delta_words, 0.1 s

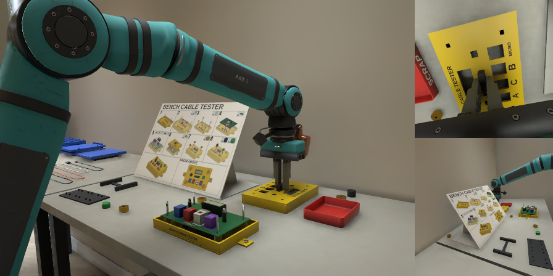R 197 239 811, 0 100 0, -74 0 67, 11. Camera 281, 0 13 99, 100 3 0

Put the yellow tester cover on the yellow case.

R up 14 tipaway 0 close 11
